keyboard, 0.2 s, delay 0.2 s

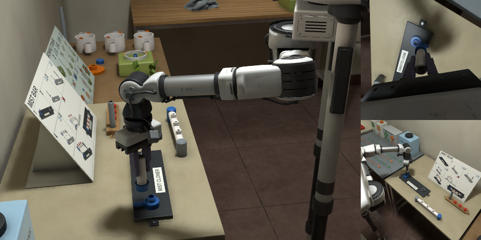R -118 679 1079, -1 100 0, -73 0 -68, 24. Base. Camera 803, -1 45 89, 100 3 0

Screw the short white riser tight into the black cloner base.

> r1 w1 x4
